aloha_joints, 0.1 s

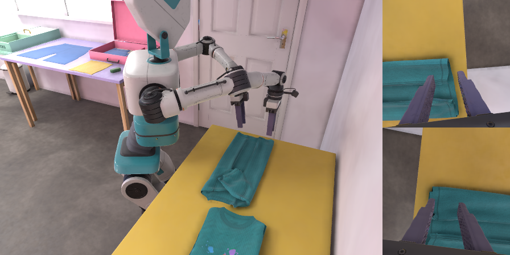R joints 102 -8 -126 44 -58 80 73, 574 -29 82, -1 -12 -99, -50 -86 11, 43. L joints 96 33 -102 107 -92 67 -135, 458 66 74, 13 -19 -97, 50 86 -10, 42. Torso joints 311. Base. Camera 108 -1090 811, 7 84 -54, 100 -9 -1
[1.668, 0.573, -1.785, 1.862, -1.613, 1.170, -2.358, 0.33, 1.779, -0.132, -2.198, 0.764, -1.014, 1.394, 1.282, 0.33, 0.311, 0.000, 0.000, 0.000]

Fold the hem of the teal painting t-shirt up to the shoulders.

[1.666, 0.560, -1.782, 1.853, -1.612, 1.170, -2.359, 0.33, 1.784, -0.120, -2.199, 0.782, -1.015, 1.389, 1.292, 0.33, 0.311, 0.000, 0.000, 0.003]
